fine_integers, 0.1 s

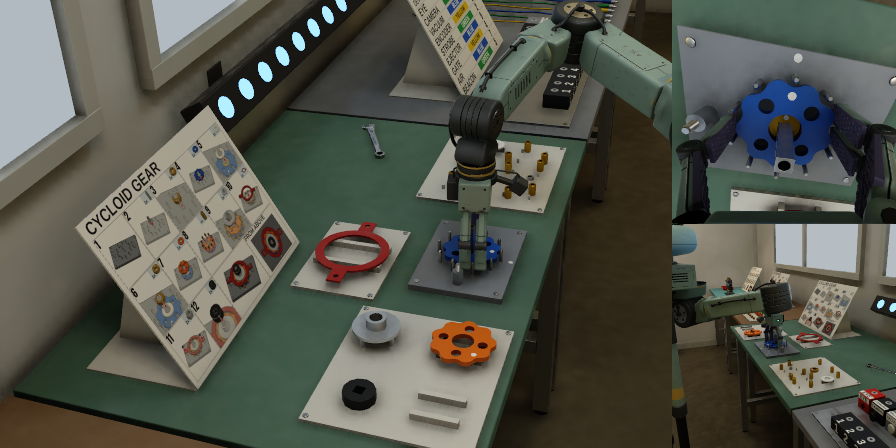R 604 3 26, 0 0 -100, 10 99 0, 97. Base. Camera 679 1383 912, 10 -85 -52, -99 -8 -6
60448,319,2558,-1645,-31357,59,9729,0,0,0

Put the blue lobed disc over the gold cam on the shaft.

60448,319,1958,-1646,-31366,48,9181,-4,-9,0
